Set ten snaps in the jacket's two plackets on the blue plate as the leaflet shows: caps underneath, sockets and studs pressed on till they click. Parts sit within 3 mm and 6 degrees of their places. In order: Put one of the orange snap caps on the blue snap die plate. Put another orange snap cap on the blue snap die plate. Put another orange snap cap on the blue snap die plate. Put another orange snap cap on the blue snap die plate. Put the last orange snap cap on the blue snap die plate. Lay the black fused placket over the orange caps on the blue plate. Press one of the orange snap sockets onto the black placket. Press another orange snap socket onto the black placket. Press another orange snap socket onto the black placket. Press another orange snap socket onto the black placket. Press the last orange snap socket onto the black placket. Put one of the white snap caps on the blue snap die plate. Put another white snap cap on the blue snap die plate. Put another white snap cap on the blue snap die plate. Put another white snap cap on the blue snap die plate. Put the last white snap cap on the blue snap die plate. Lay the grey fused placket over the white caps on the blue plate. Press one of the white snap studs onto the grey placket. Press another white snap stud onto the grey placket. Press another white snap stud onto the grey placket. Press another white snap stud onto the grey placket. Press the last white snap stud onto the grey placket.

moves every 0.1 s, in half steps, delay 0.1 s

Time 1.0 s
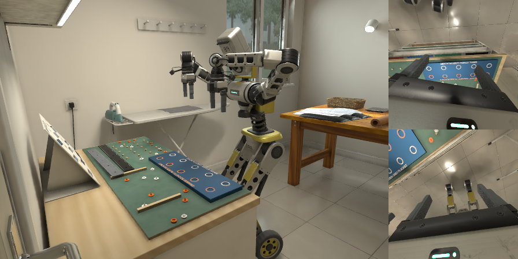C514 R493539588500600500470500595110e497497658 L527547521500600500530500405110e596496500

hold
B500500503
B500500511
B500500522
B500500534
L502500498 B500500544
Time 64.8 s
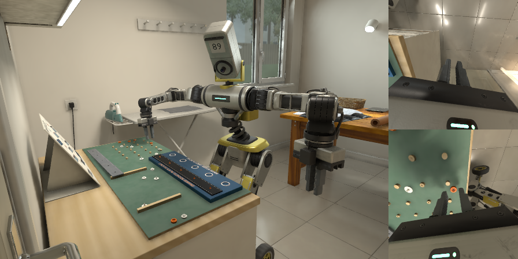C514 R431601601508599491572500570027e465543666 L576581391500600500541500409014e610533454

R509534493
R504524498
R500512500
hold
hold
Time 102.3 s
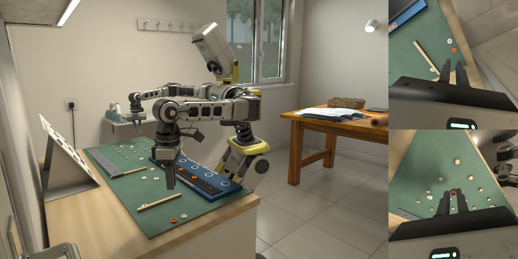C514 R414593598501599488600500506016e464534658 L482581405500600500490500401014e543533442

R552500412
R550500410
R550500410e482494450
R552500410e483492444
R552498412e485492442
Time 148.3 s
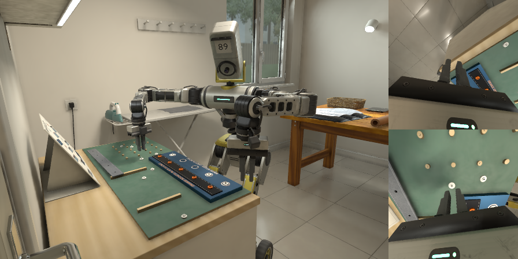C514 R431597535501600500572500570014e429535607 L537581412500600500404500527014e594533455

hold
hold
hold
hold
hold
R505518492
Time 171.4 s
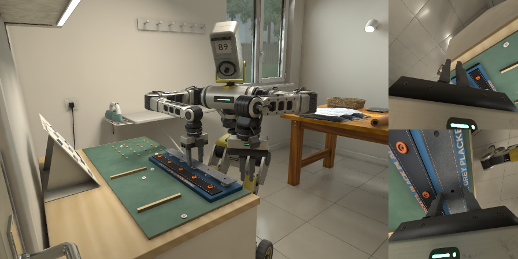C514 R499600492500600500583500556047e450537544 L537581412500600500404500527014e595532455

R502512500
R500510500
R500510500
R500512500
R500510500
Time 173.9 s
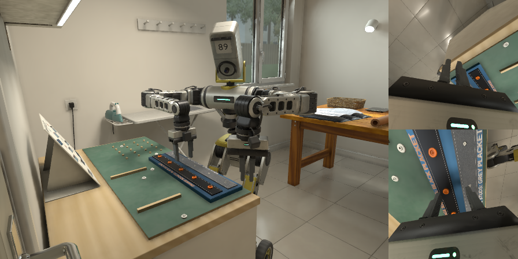C514 R485593489502600497583500556057e445534550 L537581412500600500404500527014e595532455

R408500478496500498500
R407500480496500498500
R407500480496500498500
R408502478496500498500
R414510479494500497500
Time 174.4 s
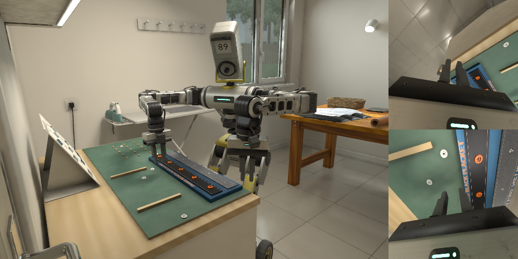C514 R460593483505600494583500556027e440536556 L537581412500600500404500527014e595532455

R425524484494500497500
R441534487
R466536493496500500500
R486528497
hold
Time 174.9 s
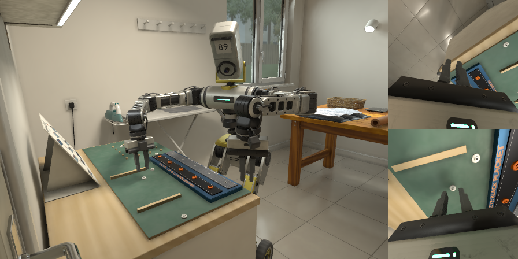C514 R445600479507599490583500556027e440541557 L537581412500600500404500527014e595532455

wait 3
R500500500
hold
hold
R504518494
R507534489
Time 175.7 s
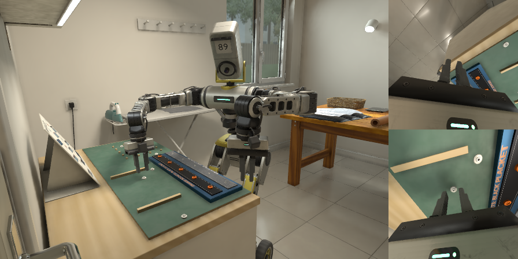C514 R444601479507599490583500556027e440542557 L537581412500600500404500527014e595532455

R505534492
R502524498
R500512500
hold
hold
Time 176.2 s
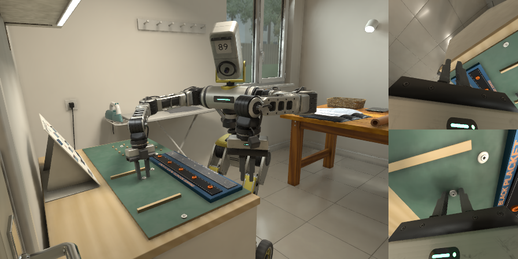C514 R445608478507599490583500556027e441545555 L537581412500600500404500527014e595532455

R500500500500500500473
hold
hold
hold
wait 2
R502478500
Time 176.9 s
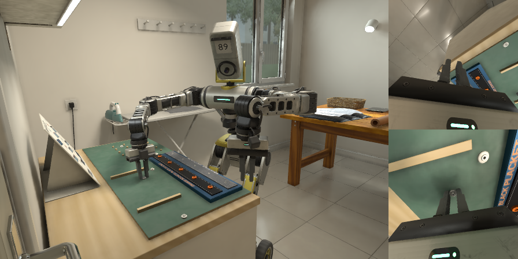C514 R445608478506599490583500556016e441545555 L537581412500600500404500527014e595532455

R506454501
R528434498
R556432499
R585452497
R603480497
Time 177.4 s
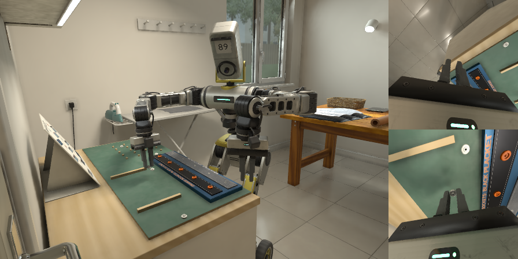C514 R453594478506599489583501556016e441539555 L537581412500600500404500527014e595532455

R609496497
R609500497e523492470
R611500497e529492462
R611500495e533496461
R611500495500500498500e540496457
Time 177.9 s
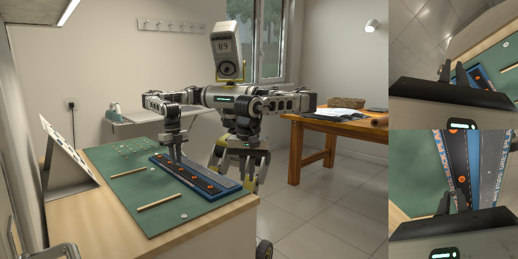C514 R483593477506599490583501556016e446536548 L537581412500600500404500527014e595531455

R609502497
R597510498
R580516499
R552524498
R526526498
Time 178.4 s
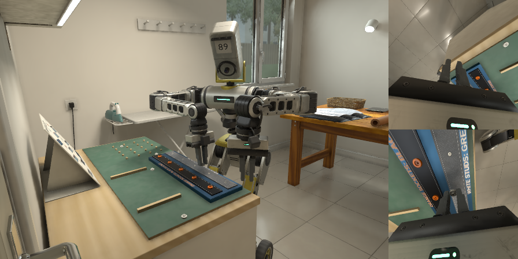C514 R508595477507599490583500556016e457536538 L537581412500600500404500527014e595532455

R508518499
hold
hold
hold
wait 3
R509502487
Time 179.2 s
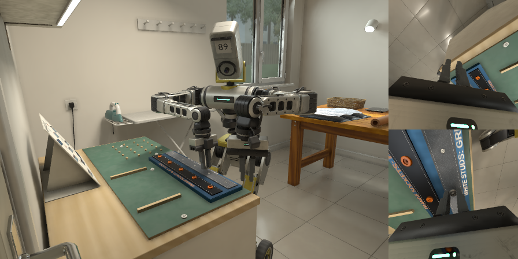C514 R510599476507599490583500556016e459538536 L537581412500600500404500527014e595532455

R516506477
R516510481
R505512492
R500512500
R498514500
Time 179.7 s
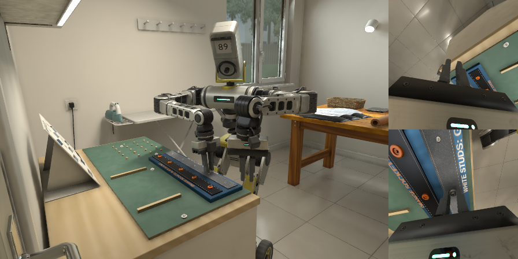C514 R513601473507599490583500556016e463540534 L537581412500600500404500527014e595532455

R500516500
R500516500
R500516500
R500520500
hold
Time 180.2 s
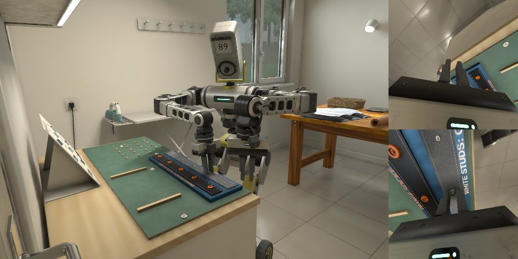C514 R513603473507599489583500556016e463541534 L537581412500600500404500527014e595532455

hold
R500510502
R500502502
R500500502
hold
hold
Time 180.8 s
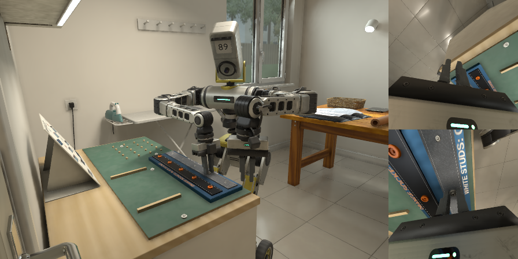C514 R513603473507599490583500556016e463541534 L537581412500600500404500527014e595532455

hold
R500500500500500500511
hold
hold
hold
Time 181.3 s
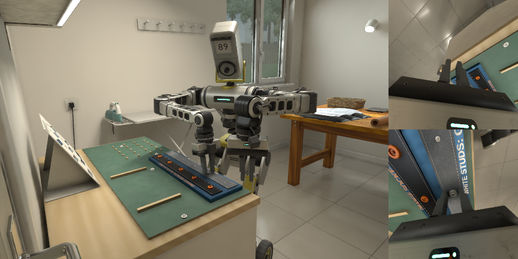C514 R513603473507599490583500556027e463541534 L537581412500600500404500527014e595532455

R500496500
R500478500500496500500
R496458506500490500500
R476454526500480500500
R456464550500474500500
R442480565500470500500
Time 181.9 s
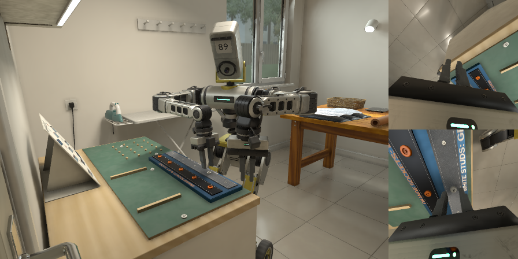C514 R511596475508599490578500562027e460537536 L537581412500600500404500527014e595532455

R438494573500470500500
R437500575502470500500
R437502575502470500500
R437502575502470500500
R436502573502470500500
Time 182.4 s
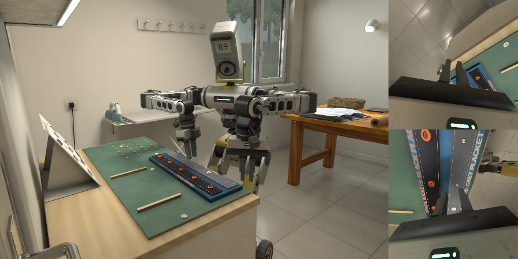C514 R494593494510599492558501581027e442536553 L537581412500600500404500527014e595532455

R436500573502470500500
R438500573502470500500
R438500573500470500500
R436500573500470500500e476494594
R436500573502470500500
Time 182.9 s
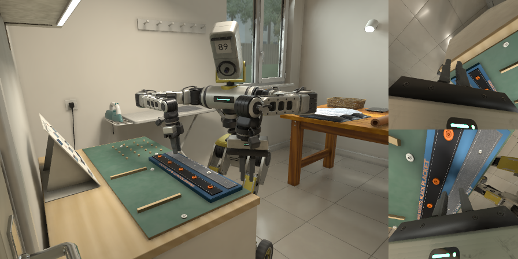C514 R477593514512599495533500594027e431538577 L537581412500600500404500527014e595532455

R438500573502470500500
R438502573502470500500
R437502575500470500500
R438502573500470500500
R438504571502470500500
